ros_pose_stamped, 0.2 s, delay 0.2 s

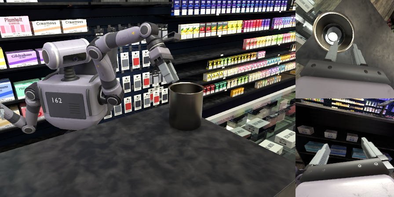R 294 -341 1149, 67 74 -7, 71 -62 33, 94. L 336 595 1387, 34 48 -81, 93 -29 22, 40. Camera 1142 677 1626, -91 -20 -36, -20 98 -3
right_pose: {position: {x: 0.2940, y: -0.3411, z: 1.1494}, orientation: {x: -0.611, y: -0.402, z: -0.661, w: 0.167}}
right_gripper: {position: 0.0940}
left_pose: {position: {x: 0.3359, y: 0.5952, z: 1.3874}, orientation: {x: -0.748, y: -0.588, z: -0.297, w: 0.085}}
left_gripper: {position: 0.0396}

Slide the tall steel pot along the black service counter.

right_pose: {position: {x: 0.2938, y: -0.3411, z: 1.1494}, orientation: {x: -0.611, y: -0.402, z: -0.661, w: 0.167}}
left_pose: {position: {x: 0.3419, y: 0.5864, z: 1.3873}, orientation: {x: -0.821, y: -0.461, z: -0.316, w: 0.116}}
